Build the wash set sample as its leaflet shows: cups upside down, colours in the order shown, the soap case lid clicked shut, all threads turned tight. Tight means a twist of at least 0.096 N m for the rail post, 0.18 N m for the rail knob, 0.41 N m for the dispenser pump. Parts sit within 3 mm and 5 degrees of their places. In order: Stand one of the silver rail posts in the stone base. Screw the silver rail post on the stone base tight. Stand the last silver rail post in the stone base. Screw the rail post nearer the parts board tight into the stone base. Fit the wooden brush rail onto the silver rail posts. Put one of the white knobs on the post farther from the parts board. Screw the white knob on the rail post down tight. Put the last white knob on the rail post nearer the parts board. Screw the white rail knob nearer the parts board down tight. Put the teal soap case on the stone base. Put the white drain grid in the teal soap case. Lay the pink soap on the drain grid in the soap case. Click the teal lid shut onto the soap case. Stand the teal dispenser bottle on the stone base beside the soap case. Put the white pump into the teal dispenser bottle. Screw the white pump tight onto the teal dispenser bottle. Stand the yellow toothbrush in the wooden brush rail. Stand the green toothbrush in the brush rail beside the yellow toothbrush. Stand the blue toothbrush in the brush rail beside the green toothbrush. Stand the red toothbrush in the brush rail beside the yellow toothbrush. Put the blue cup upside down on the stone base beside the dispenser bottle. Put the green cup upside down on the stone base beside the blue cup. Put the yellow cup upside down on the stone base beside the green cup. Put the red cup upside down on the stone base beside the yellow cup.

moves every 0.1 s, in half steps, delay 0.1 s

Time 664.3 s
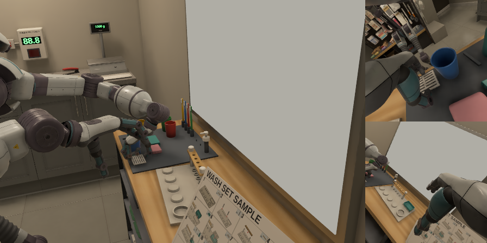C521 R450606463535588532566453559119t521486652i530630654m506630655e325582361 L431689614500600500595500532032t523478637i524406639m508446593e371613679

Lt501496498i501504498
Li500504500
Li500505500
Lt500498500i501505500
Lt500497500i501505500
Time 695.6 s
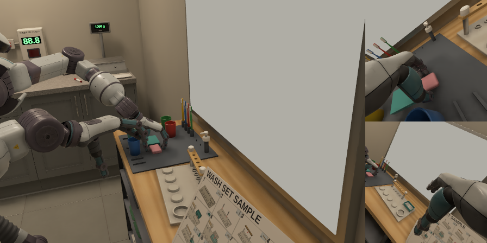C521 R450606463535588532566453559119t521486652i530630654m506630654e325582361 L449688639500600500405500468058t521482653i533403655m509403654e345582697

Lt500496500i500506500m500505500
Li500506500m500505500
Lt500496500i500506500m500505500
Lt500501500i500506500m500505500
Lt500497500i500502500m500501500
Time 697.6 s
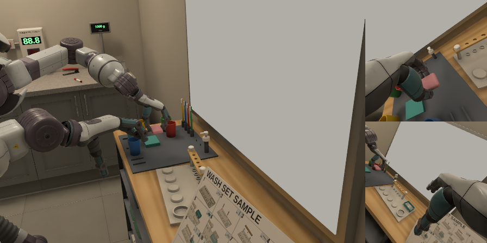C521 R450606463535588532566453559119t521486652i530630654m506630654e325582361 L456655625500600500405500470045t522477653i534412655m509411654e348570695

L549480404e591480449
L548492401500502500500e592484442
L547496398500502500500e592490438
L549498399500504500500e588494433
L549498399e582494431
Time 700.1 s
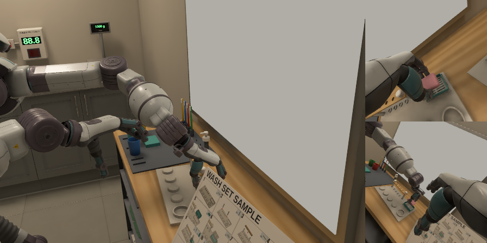C521 R450606463535588532566453559119t521486652i530630654m506630654e325581361 L509672517499600500402499479045t522476653i534411655m509411654e421581602

L502522501
hold
hold
hold
hold
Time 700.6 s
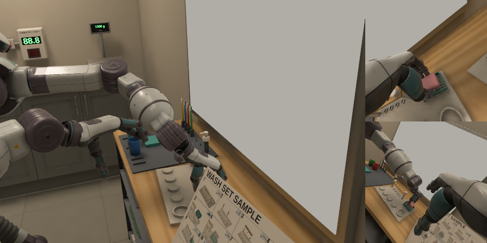C521 R450606463535588532566453559119t521486652i530630654m506630654e325581361 L510676517499600500402499479045t522476653i534411655m509411654e421585601

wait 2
L500502500
L503504499
L505508498502500501500
L507508499
L504510500e502500492
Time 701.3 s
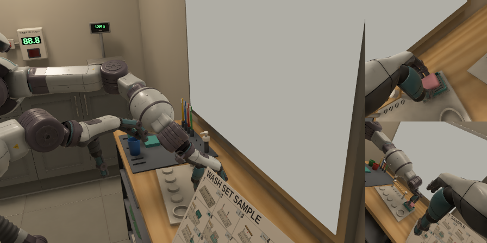C521 R450606463535588532566453559119t521486652i530630654m506630654e325581361 L511677516499600500402499480045t522476653i534411655m509411654e421585601

L504510502
L502510501
L500508500
L498510499
L500510500
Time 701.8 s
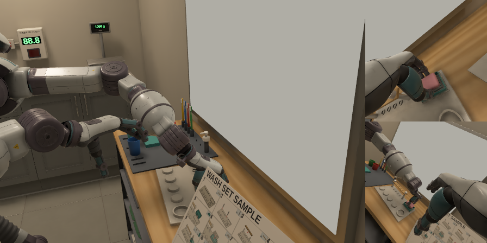C521 R450606463535588532566453559119t521486652i530630654m506630654e325582361 L511680517499600501402499479045t522476653i534411655m509411654e421586599

L500510500
L500510500
L500508500
L500500500
hold
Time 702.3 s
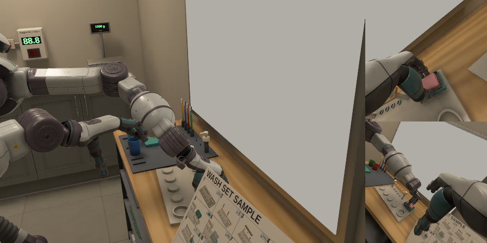C521 R450606463535588532566453559119t521486652i530630654m506630654e325582361 L511682517499600500402499479045t522477653i534412654m509411654e421588599

hold
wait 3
Lt501492499i500504499m500503499
L500500500502500501500t500501500i500501500m500501500
Li500499500m500499500
hold
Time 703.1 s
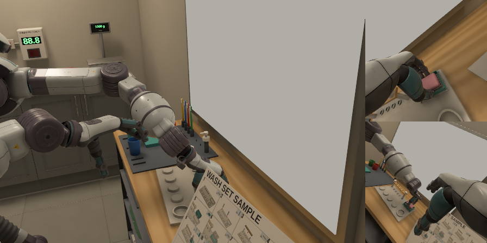C521 R450606463535588532566453559119t521486652i530630654m506630654e325582361 L511682517499600501402499480047t522479653i534411654m509411654e421588599

Lt500499500i500498500m500498500
Lt500501500i500498500
Lt500504500i500494500m500495500
Li500491500m500494500
Lt500502500i500494500
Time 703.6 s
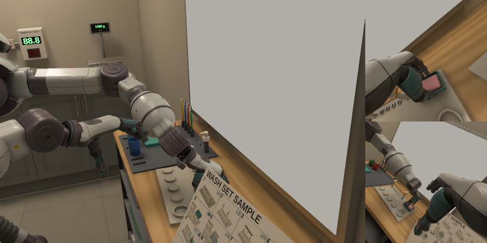C521 R450606463535588532566453559119t521486652i530630654m506630654e325582361 L511682517498600501402499480054t522481653i534406655m509406654e421588599

Li500498500
L500494500
L500484500
L499470502
L497458505t500499500
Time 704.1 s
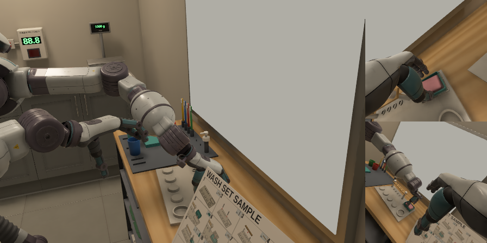C521 R450606463535588532566453559119t521486652i530630654m506630654e325582361 L511679517498600501402499480059t522482653i534403655m510403654e421587599

L496454507e497466514
L496456507
L494456511
L490452519
L484442539499498502500
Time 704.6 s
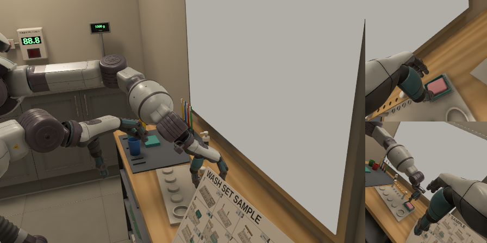C521 R450607463535588532566453559119t521486652i530630654m506630654e325581361 L510667519499600501402499479058t522481653i534403655m510403654e421580603

L472446565e482454572
L463458587500498500500e475458589
L457476597e468470598
L454492603499498502500e462480600
L454500603e458488600
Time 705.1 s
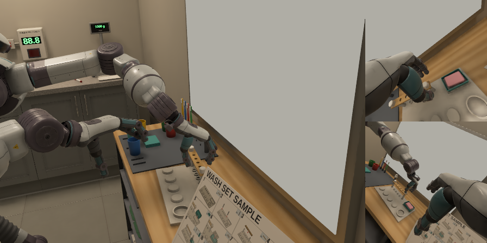C521 R450606463535588532566453559119t521486652i530630654m506630654e325582361 L501656539499600501402500478058t522481653i534403655m510403654e415570623

L454502603501498503500e457492593
Re500502500 L453504604e451492592
L453500604502498501500e445490591
L453496604500496500500e440488588
Re502504501 L452506603e437496584
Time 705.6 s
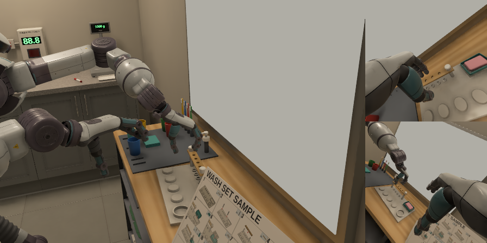C521 R450606463535588532565453559119t521486652i530630654m506630654e325581361 L488656567500600501403500476058t522481653i534403655m510403654e402567650

L454502603e433498582
L454502603501498503500e431504579
L456494604e426498574
Re500498500 L452500603501498503500e421500571
L453500602500496500500e419502568
